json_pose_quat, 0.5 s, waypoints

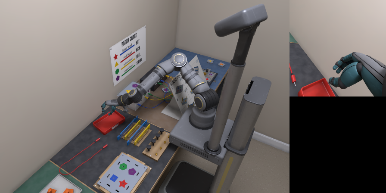R 554 261 162, 31 26 -91, 88 27 38, 21, tips 12 23 105, 20 56 105, 5 56 105. Base. Camera -155 953 1093, 41 -65 -64, -85 -53 -1
{"arm": {"position": [0.554, 0.261, 0.162], "rotation": [0.053, 0.569, 0.796, 0.202], "gripper": 0.021, "thumb": [0.012, 0.023, 0.105], "index": [0.020, 0.056, 0.105], "middle": [0.005, 0.056, 0.105]}, "base": [0.000, 0.000, 0.000]}

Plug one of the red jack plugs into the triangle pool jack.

{"arm": {"position": [0.554, 0.260, 0.162], "rotation": [0.052, 0.569, 0.795, 0.202], "thumb": [0.012, 0.022, 0.105]}, "base": [-0.001, 0.073, 0.000]}
